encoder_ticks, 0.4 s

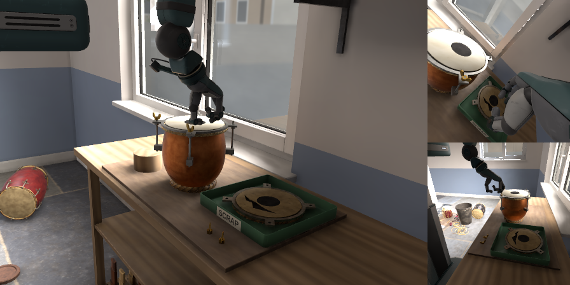R joints -7 51 134 -42 1, 461 67 1043, 0 1 -100, 99 12 0, 13, tips 17 27 106, 17 67 108, 6 43 74. Torso joints 939. Camera -34 -671 1274, 55 78 -30, 82 -57 4
1965,2626,3576,1569,2057,13,17,27,106,17,67,108,6,43,74,939

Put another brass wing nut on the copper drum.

2105,2740,3587,1440,2080,13,17,27,106,17,67,107,6,43,74,938
